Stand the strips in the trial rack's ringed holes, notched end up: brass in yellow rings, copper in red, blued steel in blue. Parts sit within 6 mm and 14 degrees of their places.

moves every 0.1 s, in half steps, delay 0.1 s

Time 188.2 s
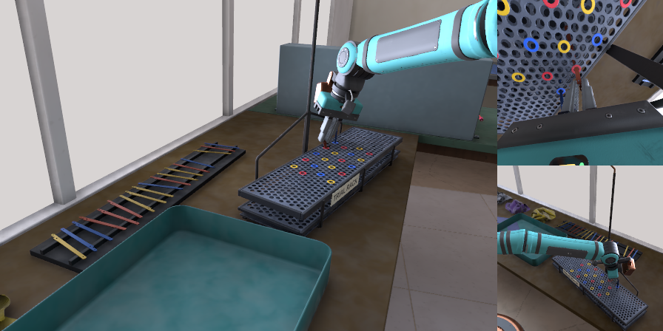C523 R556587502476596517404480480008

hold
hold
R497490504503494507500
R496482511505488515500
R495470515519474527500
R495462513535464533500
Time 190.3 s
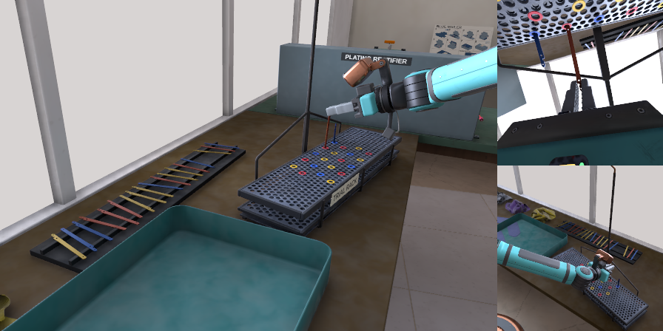C523 R556563496421536549447499415007

R501416497
R497410492
R495416484
R483436458
R469450428499502498500
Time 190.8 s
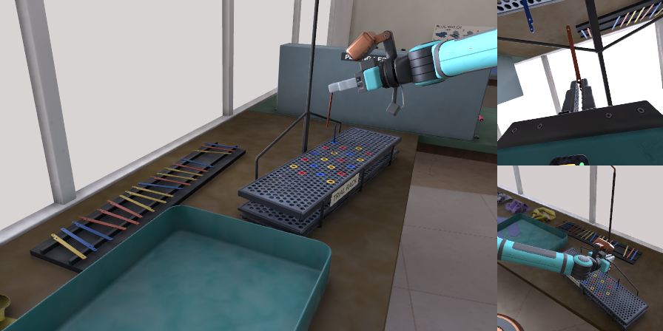C523 R555548495421536549447499415007

R451464391
R438476367
R429490358
R427502359501500502500
R434514376501498502500
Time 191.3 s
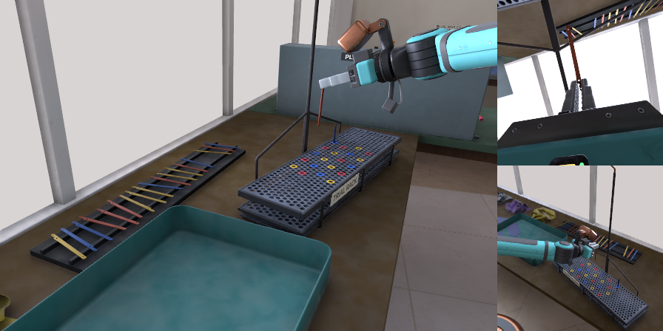C523 R544542472421537550446499416007

R445524395
R464540428
R479558459
R491572482
R497578492
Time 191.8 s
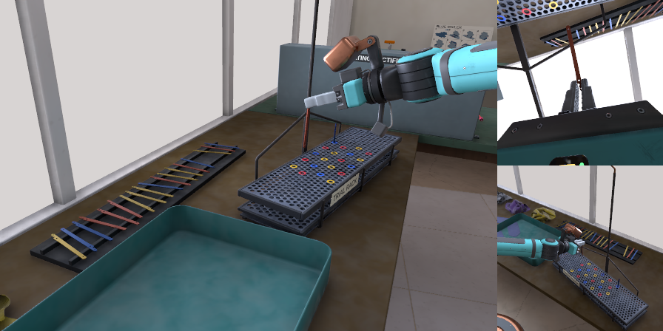C523 R534550455421536550447499416007

R501566497
R501548497
R502524499
hold
hold
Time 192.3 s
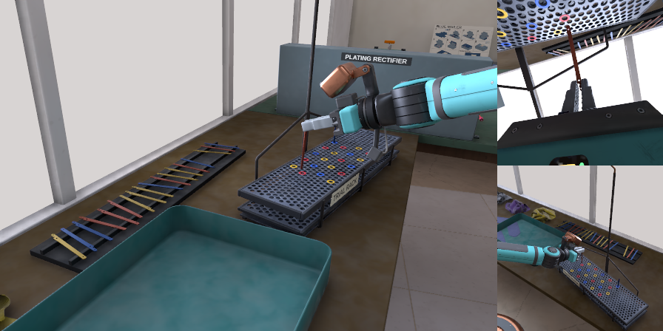C523 R534562454421536549447499415007

hold
hold
R501498497
R502498499
hold
hold
R502498499
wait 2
R501504497503500498500
R501510497504500495500
R499518498
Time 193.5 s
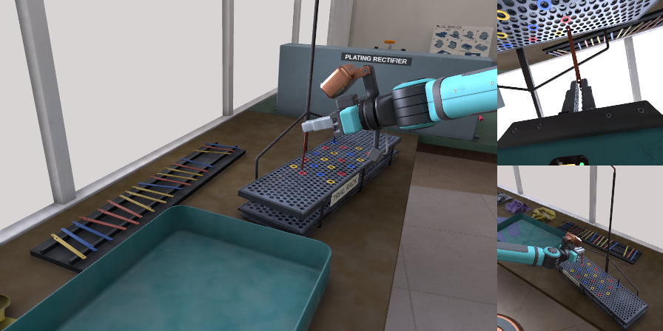C523 R534562454421536549447499415007

R499524498
R499540498
R501554497
R501560497
R502554499
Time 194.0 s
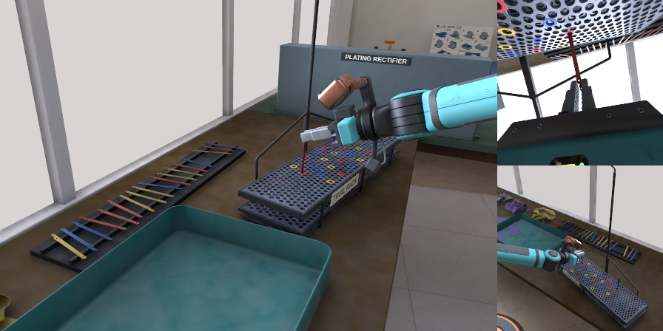C523 R534569454422537550447501415007

R502542499
R501530497
R501516497
hold
hold
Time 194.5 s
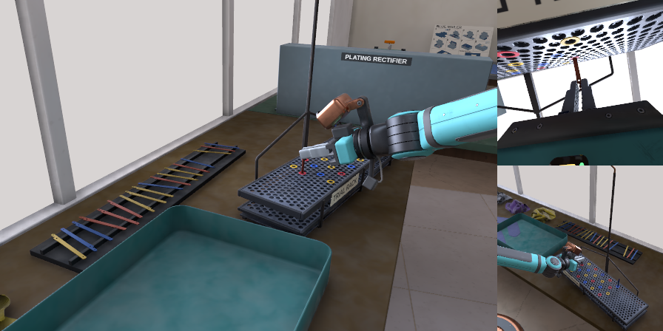C523 R534578454421537550447501415007

hold
hold
R502498499500500500506
hold
hold
hold
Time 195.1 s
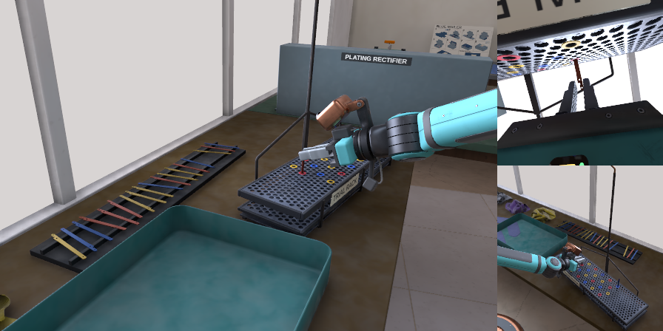C523 R534578454422537550447501415013

hold
hold
R501498497494500490500
R501498497486502481500
R501496497480502472500
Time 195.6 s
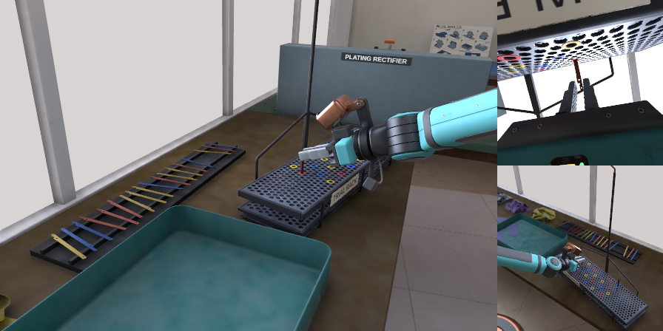C523 R534579454422538549447501415013

R502496499478504469500
R502496499477504467500
R503496501476504466500
R504496500473504462500
R504498499473506458500
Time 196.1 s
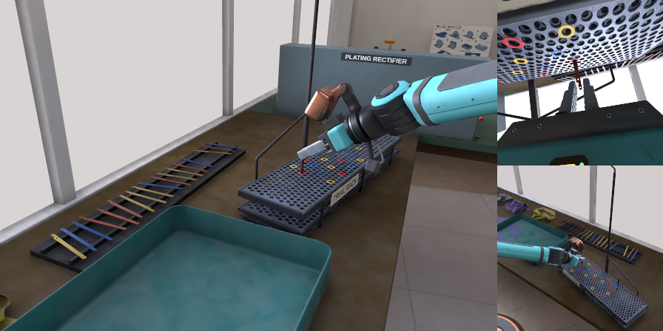C523 R534578454433561543446499416013

R506498498468506451500
R506496498465506447500
R507496500461508442500
R507496500458508439500
R506496498459508441500
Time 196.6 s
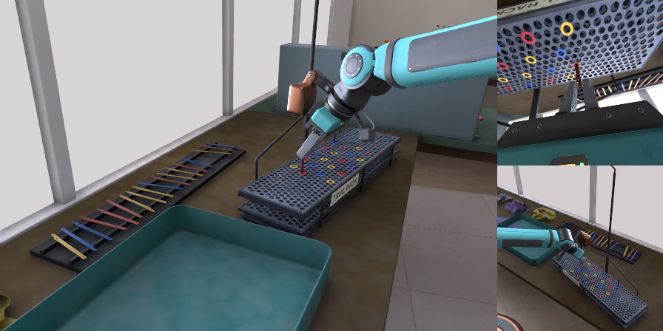C523 R534578454461588526442499418013

R506496498460506445500
R503494498468504454500
R503494498477502467500
R502496496485502481500
hold
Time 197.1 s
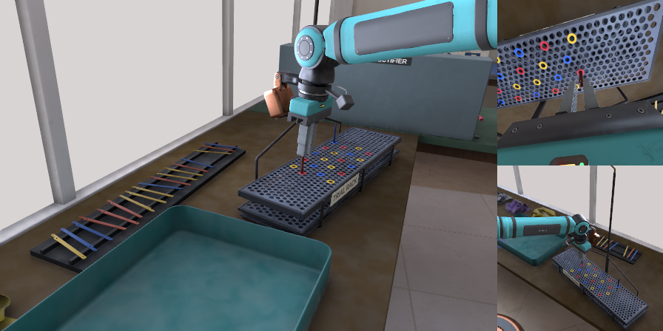C523 R535578454496600503439500421013

hold
R500498497
hold
hold
R500498497500500500497
R502498499500500500496
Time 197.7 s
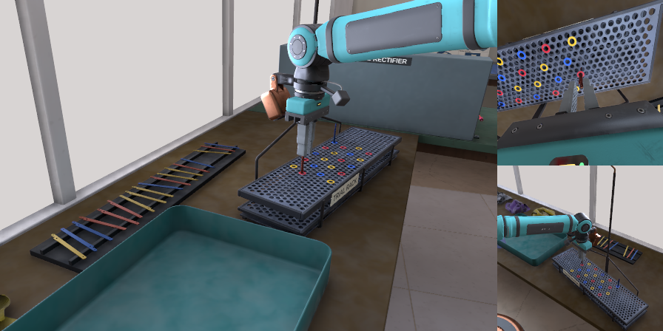C523 R535578454500600500438500421013

hold
R502498499501500502497
hold
hold
hold
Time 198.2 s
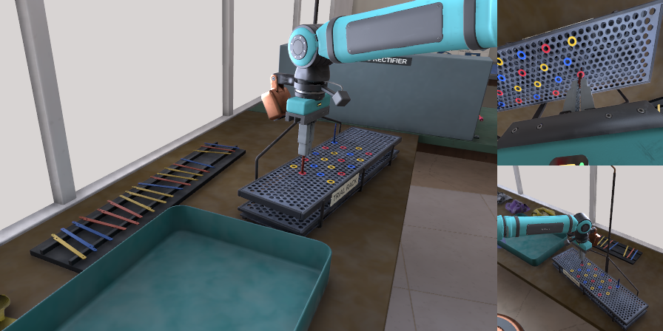C523 R535578454500600500438500421005

hold
R499498498500514500508
R499498498500532500500
R499498498500564500500
R501498499500592500500
R501498499500614500500
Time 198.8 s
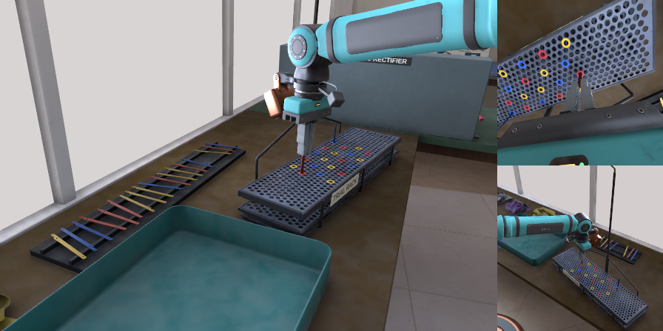C523 R535578454500600500422500438005

R501498498500626500500
R501498498500632500500
R500498498500634500500
R500498498500636500500
R502498498500636500500
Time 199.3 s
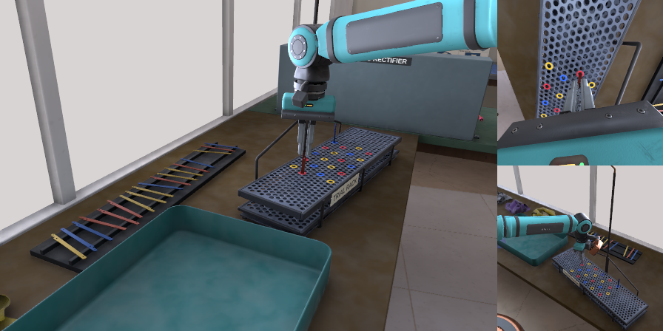C523 R535578454500600500403500525005

R501498497500636500500
R502498499500636500500
R501498499500636500500
R501498498500634500500
R501498498500632500500
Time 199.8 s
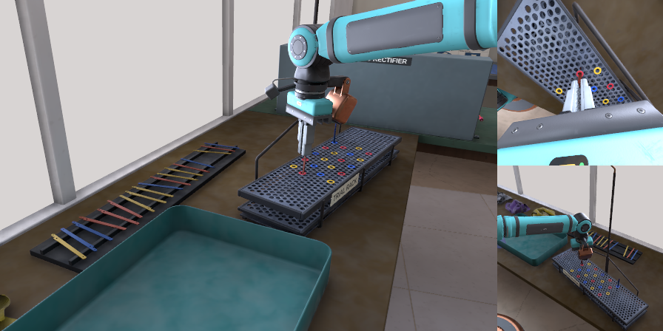C523 R535578454500600501468499595005

R500498498498628500500
R500498498498614500500
R500498498500596500500
R499498498500568500500
R502498499500544500500
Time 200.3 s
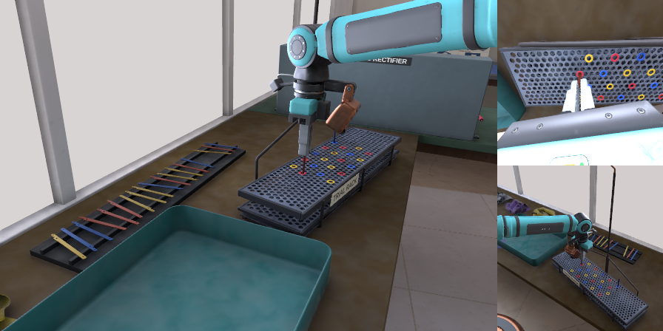C523 R535578454500600500549500587005

R502498499500524500500
hold
hold
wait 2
R502498499501500502510
R502498499501500502509
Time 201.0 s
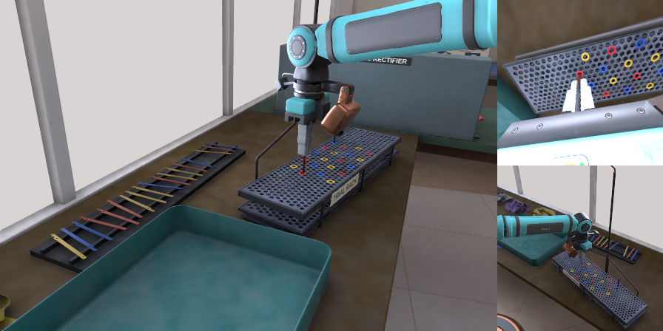C523 R535578454500600500562500579005

hold
R500498497500500500500
hold
hold
hold
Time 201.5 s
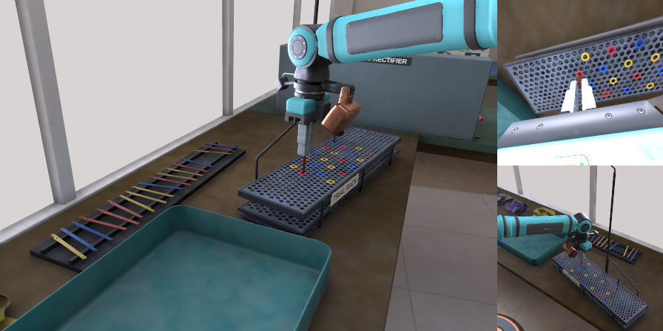C523 R535578454500600500562500579014

hold
hold
hold
R500482500
R497466500
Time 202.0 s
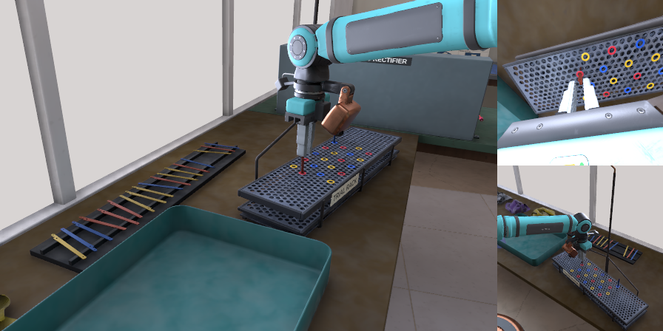C523 R535578454500600500562500579014

R483452498501496504500
R461450495500492510500
R421454493501484517500
R384464492502476523500
R355484493506470525500
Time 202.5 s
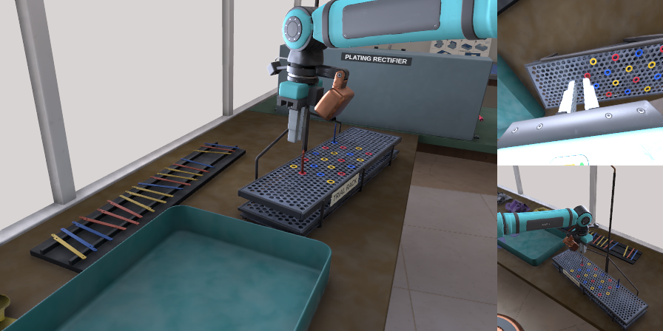C523 R527569453494600500557503582014

R342504494509466528500
R339526496511466526500
R341544498513468525500
R345558499515472522500
R351570500515474522500
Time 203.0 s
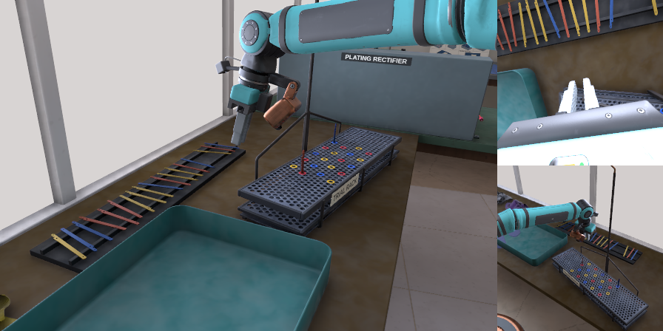C523 R494573453476597503535505593014

R364580500514478521500
R381584502513484521500
R406580499511490518500
R434570500508494516500
R461550499
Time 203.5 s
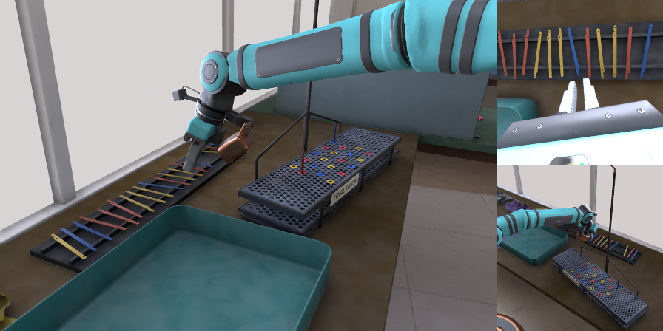C523 R468589453463593508523500597014

R480534501502500508500
hold
hold
hold
R502498500
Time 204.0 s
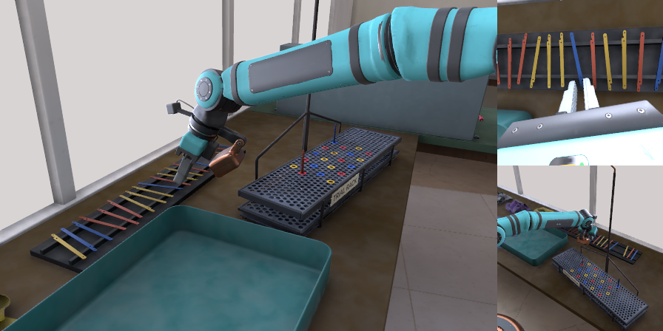C523 R464595453459591509522500597014

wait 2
R502512500
R502524500
R502532500
R502528500
R502518500
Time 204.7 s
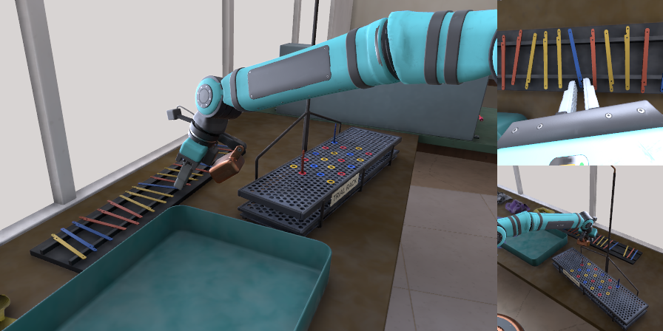C523 R464599453459591509522500597014

hold
hold
hold
R502498498500500500497
hold
hold
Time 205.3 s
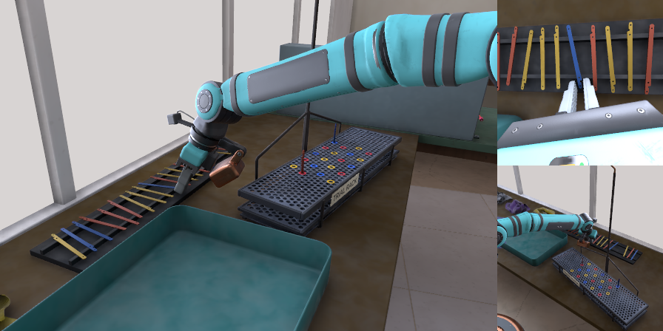C523 R464601453459591509522500597011

R502496500502500502497
hold
R502496500500500500497
hold
R502498500
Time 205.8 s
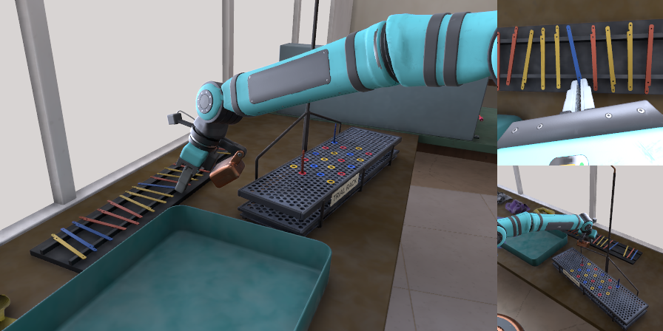C523 R464601453459591510522500597005

hold
hold
R502498500500500500508
R502494500
R502480500
R504460499502498500500
